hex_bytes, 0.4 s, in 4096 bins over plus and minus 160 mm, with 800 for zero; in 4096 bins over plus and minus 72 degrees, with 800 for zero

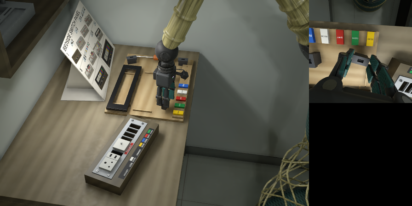R 47 1014 1202, 0 100 0, -39 0 -92, 46. Base. Camera 1868, 0 65 76, 100 0 0

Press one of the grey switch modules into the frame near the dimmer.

7939A95E57F87FF984AD2800800800
